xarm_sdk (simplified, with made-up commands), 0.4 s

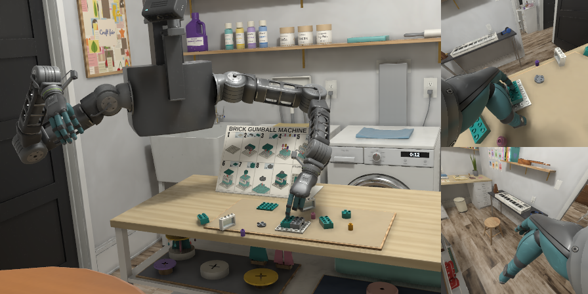R 381 -381 393, 11 41 -91, 97 -26 0, 96, tips 15 -12 123, 21 106 124, 4 106 125, -13 107 122. L 462 291 52, -21 -18 -96, -72 70 3, 48, tips 15 -4 124, 17 -91 125, 6 -43 74, -10 -40 66. Base. Camera 1935 -416 645, -93 29 -21, 31 95 -7
right.set_servo_cartesian([381.5, -381.4, 393.0, 180.0, -24.9, 75.2])
right.set_gripper_position(850)
right.move_thumb(15.0, -12.1, 123.1)
right.move_index(21.1, 105.7, 124.2)
right.move_middle(4.0, 106.3, 125.3)
right.move_ring(-12.5, 106.7, 121.6)
left.set_servo_cartesian([461.8, 290.7, 52.3, 178.4, -16.0, -133.6])
left.set_gripper_position(426)
left.move_thumb(14.9, -4.1, 124.3)
left.move_index(17.2, -91.3, 125.2)
left.move_middle(6.3, -43.1, 74.0)
left.move_ring(-10.0, -39.8, 65.6)
base.move(0.0, 0.0, 0.0)

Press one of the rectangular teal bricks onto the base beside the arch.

right.set_servo_cartesian([380.1, -382.6, 392.8, 180.1, -24.8, 75.2])
left.set_servo_cartesian([447.4, 290.7, 24.3, 176.0, -16.2, -133.2])
left.set_gripper_position(415)
left.move_index(13.1, -87.4, 125.6)
left.move_middle(6.3, -43.5, 73.5)
left.move_ring(-10.0, -39.8, 65.7)
base.move(0.1, -0.1, 0.0)
